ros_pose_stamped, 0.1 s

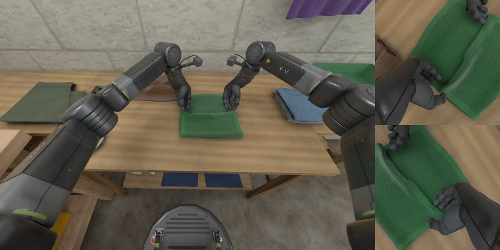R 568 -192 828, -60 0 -80, 73 38 -56, 30, tips 15 24 124, 21 70 125, 4 69 125, -12 70 122, -28 72 109. L 565 12 826, -61 -1 -80, -74 36 56, 31, tips 15 -24 124, 21 -70 125, 4 -71 126, -12 -71 121, -27 -71 110. Base. Head 0 46. Camera 145 -1 1272, 59 0 -81, 0 -100 0
right_pose: {position: {x: 0.5684, y: -0.1917, z: 0.8276}, orientation: {x: -0.525, y: -0.789, z: 0.178, w: 0.264}}
right_gripper: {position: 0.0305}
right_thumb: {thumb_x: 0.0153, thumb_y: 0.0239, thumb_z: 0.1242}
right_index: {index_x: 0.0209, index_y: 0.0695, index_z: 0.1254}
right_middle: {middle_x: 0.0037, middle_y: 0.0694, middle_z: 0.1252}
right_ring: {ring_x: -0.0124, ring_y: 0.0704, ring_z: 0.1216}
right_little: {little_x: -0.0278, little_y: 0.0716, little_z: 0.1093}
left_pose: {position: {x: 0.5653, y: 0.0124, z: 0.8263}, orientation: {x: 0.537, y: -0.781, z: -0.177, w: 0.266}}
left_gripper: {position: 0.0313}
left_thumb: {thumb_x: 0.0150, thumb_y: -0.0240, thumb_z: 0.1245}
left_index: {index_x: 0.0210, index_y: -0.0698, index_z: 0.1252}
left_middle: {middle_x: 0.0044, middle_y: -0.0709, middle_z: 0.1257}
left_ring: {ring_x: -0.0124, ring_y: -0.0711, ring_z: 0.1214}
left_little: {little_x: -0.0275, little_y: -0.0713, little_z: 0.1096}
base: {forward: 0.0000, left: 0.0000, turn_left: 0.000}
head: {pan: 0.001, tilt: 0.799}

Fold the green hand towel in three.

right_pose: {position: {x: 0.5832, y: -0.1918, z: 0.8482}, orientation: {x: -0.535, y: -0.803, z: 0.148, w: 0.216}}
right_gripper: {position: 0.0304}
right_thumb: {thumb_x: 0.0152, thumb_y: 0.0236, thumb_z: 0.1242}
right_index: {index_x: 0.0209, index_y: 0.0702, index_z: 0.1255}
right_middle: {middle_x: 0.0043, middle_y: 0.0704, middle_z: 0.1244}
right_ring: {ring_x: -0.0124, ring_y: 0.0694, ring_z: 0.1216}
right_little: {little_x: -0.0272, little_y: 0.0723, little_z: 0.1088}
left_pose: {position: {x: 0.5810, y: 0.0126, z: 0.8473}, orientation: {x: 0.543, y: -0.799, z: -0.145, w: 0.216}}
left_gripper: {position: 0.0307}
left_thumb: {thumb_x: 0.0151, thumb_y: -0.0241, thumb_z: 0.1245}
left_index: {index_x: 0.0210, index_y: -0.0697, index_z: 0.1253}
left_middle: {middle_x: 0.0039, middle_y: -0.0698, middle_z: 0.1257}
left_ring: {ring_x: -0.0125, ring_y: -0.0705, ring_z: 0.1215}
left_little: {little_x: -0.0275, little_y: -0.0711, little_z: 0.1095}
base: {forward: -0.0001, left: 0.0001, turn_left: 0.000}
head: {pan: -0.002, tilt: 0.798}
